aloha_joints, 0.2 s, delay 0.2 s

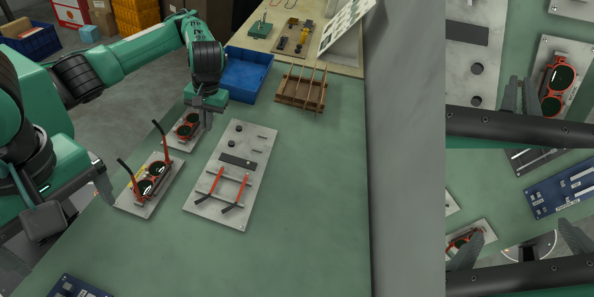R joints 129 19 -97 88 126 -97 68, 524 -29 1019, 0 0 -100, 0 -100 0, 110. L joints 132 80 -113 125 105 -100 -30, 419 399 849, 1 0 -100, -96 -27 -1, 8. Torso joints 373. Base. Camera 768 -49 1343, -38 58 -72, 81 58 5
[2.300, 1.392, -1.979, 2.176, 1.836, -1.744, -0.515, 0.07, 2.246, 0.339, -1.701, 1.536, 2.201, -1.696, 1.194, 1.00, 0.373, 0.000, 0.000, 0.000]

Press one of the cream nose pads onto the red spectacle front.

[2.332, 1.608, -1.891, 2.369, 1.869, -1.889, -0.485, 0.00, 2.246, 0.339, -1.702, 1.535, 2.201, -1.696, 1.194, 1.00, 0.373, 0.000, 0.000, 0.000]
